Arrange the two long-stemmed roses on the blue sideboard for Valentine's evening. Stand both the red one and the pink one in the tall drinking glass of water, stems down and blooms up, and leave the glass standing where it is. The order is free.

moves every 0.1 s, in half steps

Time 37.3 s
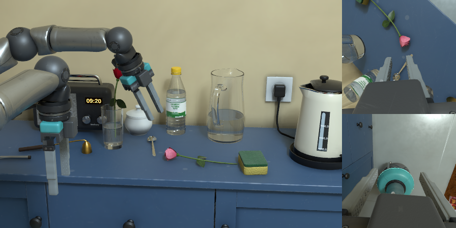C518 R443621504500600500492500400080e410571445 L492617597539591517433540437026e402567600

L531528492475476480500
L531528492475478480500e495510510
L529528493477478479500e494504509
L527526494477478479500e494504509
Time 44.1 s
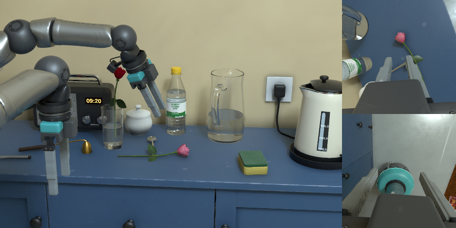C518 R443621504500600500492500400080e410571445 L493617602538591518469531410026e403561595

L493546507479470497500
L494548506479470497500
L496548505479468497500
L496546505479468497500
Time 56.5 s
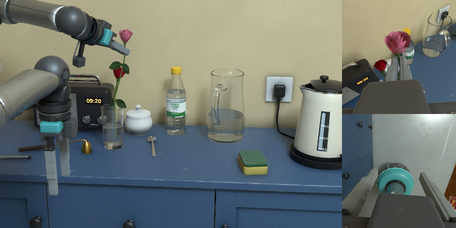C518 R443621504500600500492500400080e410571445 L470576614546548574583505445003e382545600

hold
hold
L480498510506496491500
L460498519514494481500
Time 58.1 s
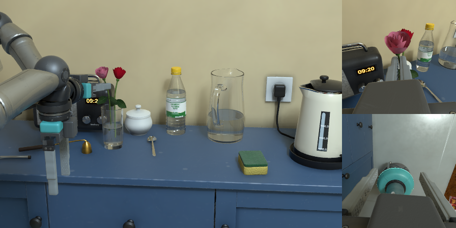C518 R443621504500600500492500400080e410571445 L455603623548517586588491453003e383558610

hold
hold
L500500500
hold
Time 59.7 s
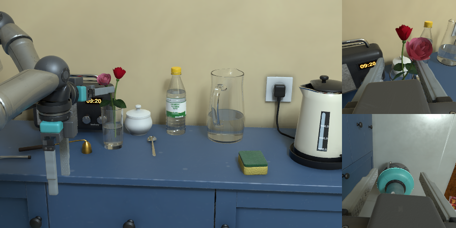C518 R443621504500600500492500400080e410571445 L451603617548517586588491453056e385557609

L468496440
L470494446
L474492453
L478494459e517482472
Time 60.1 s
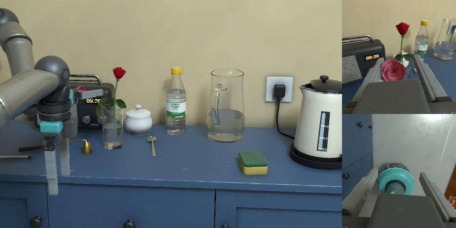C518 R443621504500600500492500400080e410571445 L445602606548517586588491453056e389555604

L482494469e513476468
L489496483
L497498495
hold
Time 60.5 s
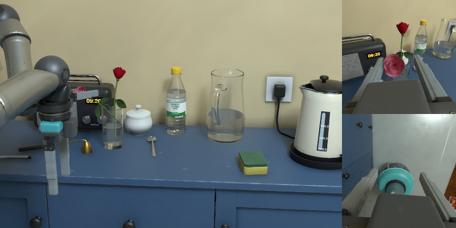C518 R443621504500600500492500400080e410571445 L443601602548517586588491453056e391552600

hold
L500500500500500500518
hold
hold
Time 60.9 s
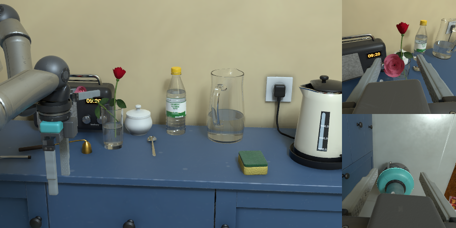C518 R443621504500600500492500400080e410571445 L443601602548517586588491453071e391552600

hold
L500496500
L501478497498500504500
L501460497498500508500
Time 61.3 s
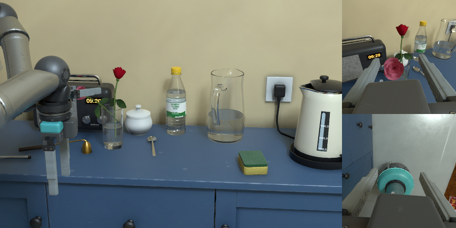C518 R443621504500600500492500400080e410571445 L443598602548518586588493453074e390551600

L502464499497502521500
L504478499496502531500
L507488500494502535500
L510492501495504537500
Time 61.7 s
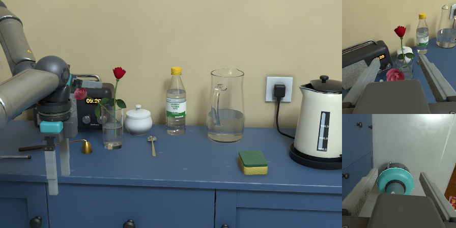C518 R443621504500600500492500400080e410571445 L445593602543532584587511451074e383547601

L511496502495504537500
L511500502493504538500
L514502503493504538500
L514504503495504537460
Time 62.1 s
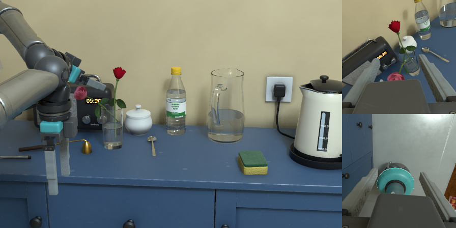C518 R443621504500600500492500400080e410571445 L447593603534547581579532448074e382546601

L516506502495504537460
L517508504496504538460
L517510504496504538462
L515512505495504537500
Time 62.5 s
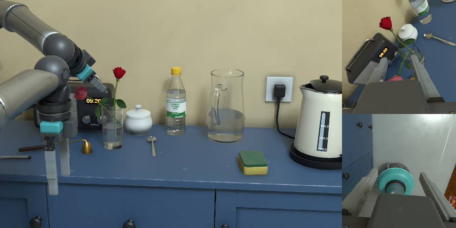C518 R443621504500600500492500400080e410571445 L451595603521558579565552444039e386545598

L515512505495504537500
L514514503495504537500
L514514503495504537500
L512516504493504538500
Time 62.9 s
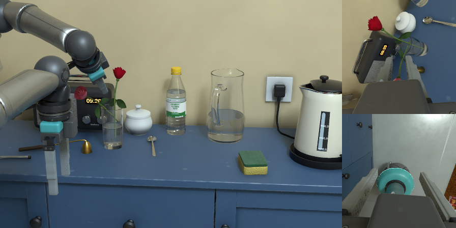C518 R443621504500600500492500400080e410571445 L454598604506565576547565440024e392547593

L509516503493504538500
L508516502495504537500
L506514501495504537500
L504514502494504535500e534526483
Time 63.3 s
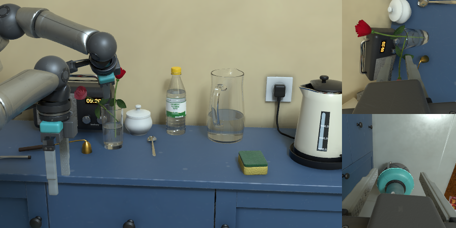C518 R443621504500600500492500400080e410571445 L455601605489568573526572436024e400550588

L501514502496504531500e532532491
L501512502497502528500e529532493
L500508500498502523500e523526495
L498506501498502518500e516522499
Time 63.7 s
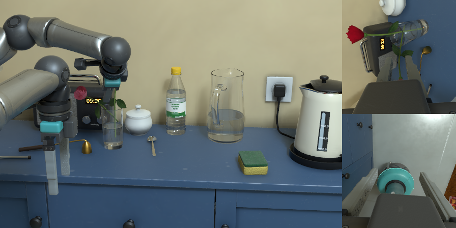C518 R443621504500600500492500400080e410571445 L455604605477566571510574434024e406556586

hold
hold
hold
L487510509503500501497
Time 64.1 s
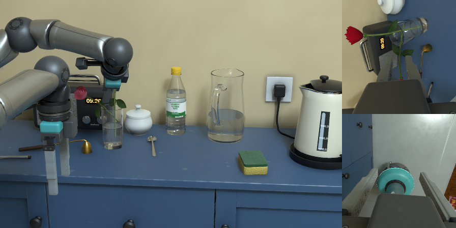C518 R443621504500600500492500400080e410571445 L455604605475566571508574434024e407558586

L474520519
L467524526504500499500
L467524526504500499497
L474518519
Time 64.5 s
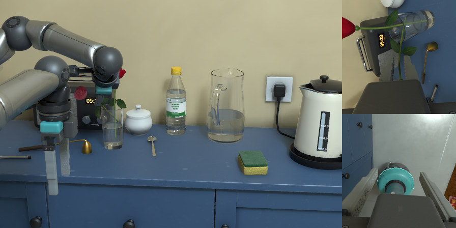C518 R443621504500600500492500400080e410571445 L448609611476564573507576436018e403558593

L481514515
L488508510e491492504
L492506505e493488497
hold
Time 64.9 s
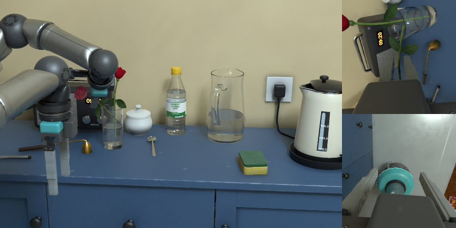C518 R443621504500600500492500400080e410571445 L445611612475564573507576436018e400557595

L498502501
hold
L500500500502500499497
hold
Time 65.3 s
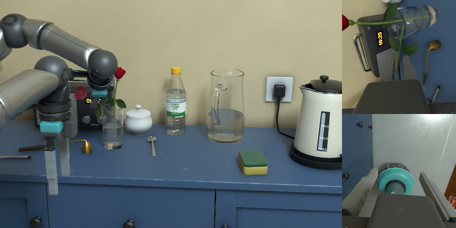C518 R443621504500600500492500400080e410571445 L445611613476564573508577436015e400557595

L500498500500500500497
hold
L500500500500500500497
hold
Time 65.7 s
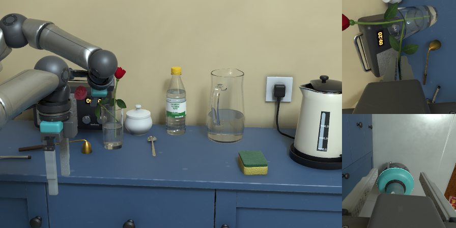C518 R443621504500600500492500400080e410571445 L445611613476564573508577436008e400557595

L500500500500500500497
L500500500
hold
hold
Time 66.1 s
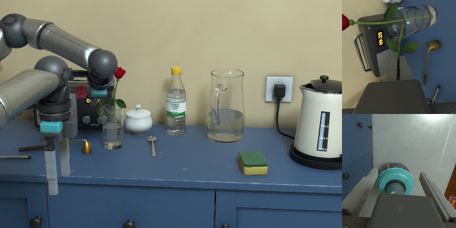C518 R443621504500600500492500400080e410571445 L445611613476564573508576436003e400557595

hold
hold
L503490505491498508500
L507480507485496517500
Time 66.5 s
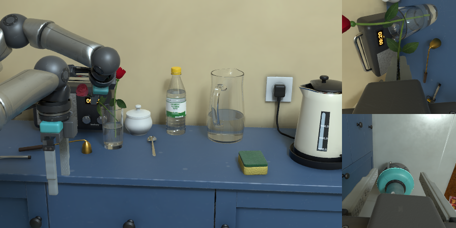C518 R443621504500600500492500400080e410571445 L446610613472566570505574433003e401557595

L507480507489506524500
L505482508494516528500
L505482508495522529500
L507484507495524529500
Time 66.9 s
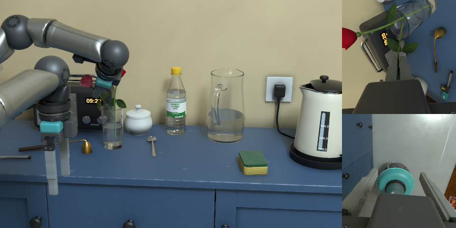C518 R443621504500600500492500400080e410571445 L447606615467563570482569430003e403557592

L505486508495524529500
L507486510495524529500
L507488510494524528500
L507490510493524526500
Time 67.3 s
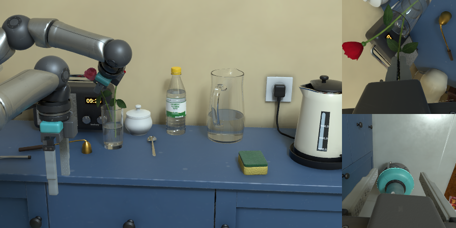C518 R443621504500600500492500400080e410571445 L449603617467559573456559432003e404557590

L507492510490526525500
L507494510490528525496
L507496510489528524500
L507496510488526522500
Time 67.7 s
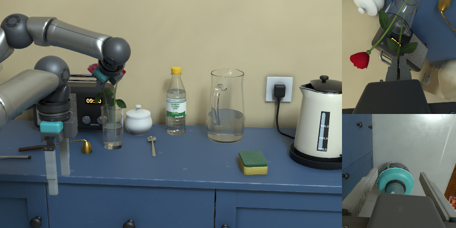C518 R443621504500600500492500400080e410571445 L450602619471560575433543440002e403556591

L509498511488526522508
L509500511488528522500
L509500511485528521500
L507502510486528519500
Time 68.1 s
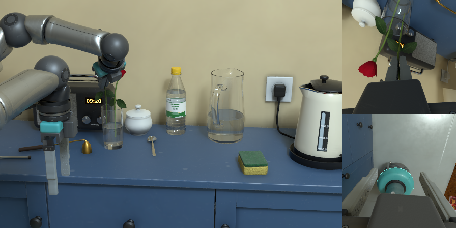C518 R443621504500600500492500400080e410571445 L452602622476563574416525452003e402556593

L507504510490532514500
L505504508495536510500
L505504508497536507500
L507506507499534506500
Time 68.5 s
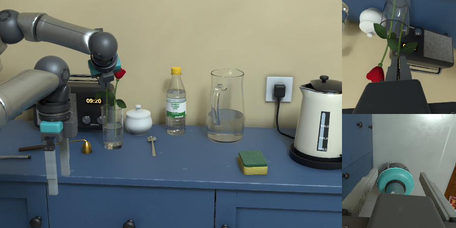C518 R443621504500600500492500400080e410571445 L453603623492565576404517475003e396555598

L507508507499530506500
L506508506498526504500
L506508506498522504500
L506508506499516503500
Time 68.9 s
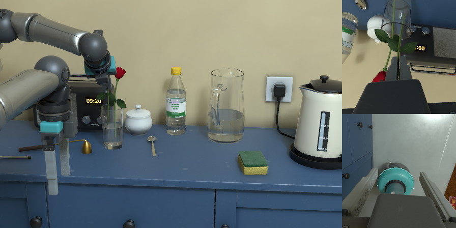C518 R443621504500600500492500400080e410571445 L455605625504566575401513494003e391555603

hold
hold
hold
L502506499499508506500
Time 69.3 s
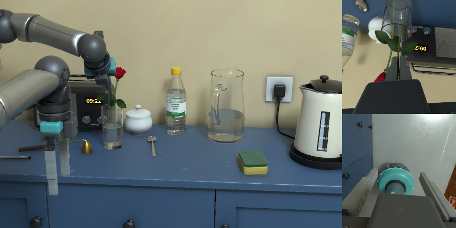C518 R443621504500600500492500400080e410571445 L455605625505566575401512496003e390556604

L502512499500516507500
L502514499500518507500
L502512499500514507500
L502512499501508504500
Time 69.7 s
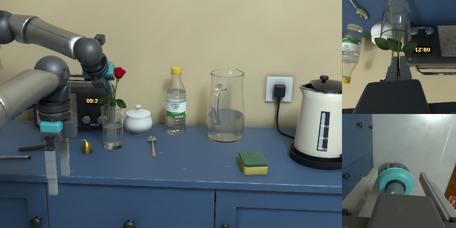C518 R443621504500600500492500400080e410571445 L456608624510566574401507508003e389556606

L502510499
L500506500
hold
hold
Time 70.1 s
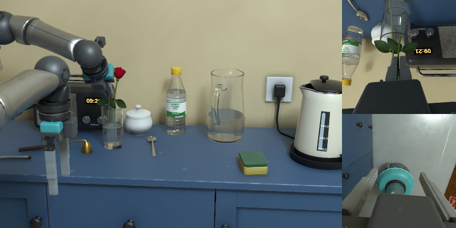C518 R443621504500600500492500400080e410571445 L456609624511566574401507508003e389557606

hold
L500500500500500500519
hold
hold
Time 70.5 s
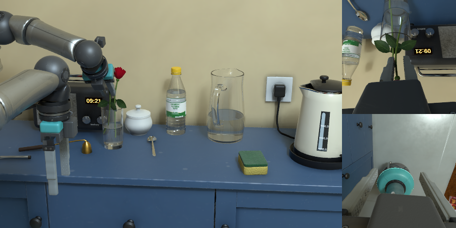C518 R443621504500600500492500400080e410571445 L456609624511566574401507508020e389557606

hold
hold
hold
hold
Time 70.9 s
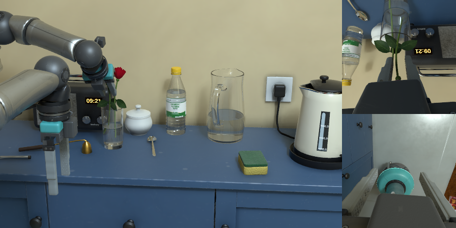C518 R443621504500600500492500400080e410571445 L456609624511566574401507508022e389557606

hold
hold
hold
hold
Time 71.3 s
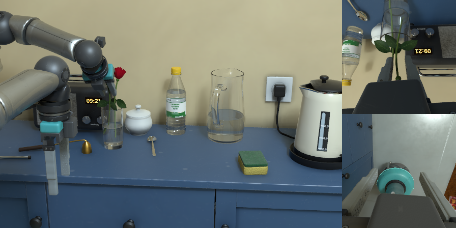C518 R443621504500600500492500400080e410571445 L456609624511566574401507508022e389557606

hold
L500500488500500500508
L497500473500500500534
L492498443
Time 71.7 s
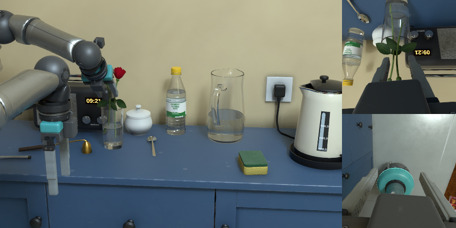C518 R443621504500600500492500400080e410571445 L455609620510566574401507508039e389556605

L486498421e520486472
L488496415e523486469
L490496426
L491496439
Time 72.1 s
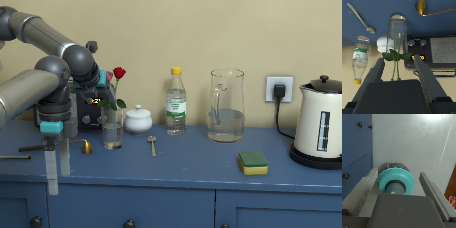C518 R443621504500600500492500400080e410571445 L453608603511566574401507508056e394553599

L493496452
L497498473
hold
hold
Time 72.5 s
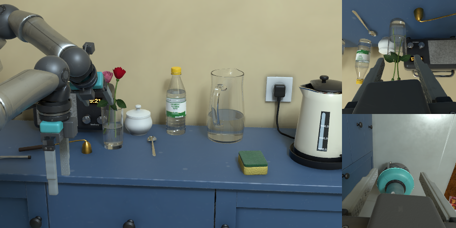C518 R443621504500600500492500400080e410571445 L452607598511566574401507508056e395551595

hold
hold
hold
hold
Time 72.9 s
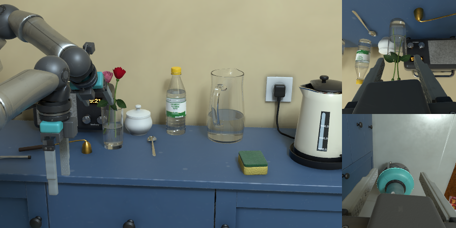C518 R443621504500600500492500400080e410571445 L452607598510566574401507508056e395551595

hold
hold
hold
hold
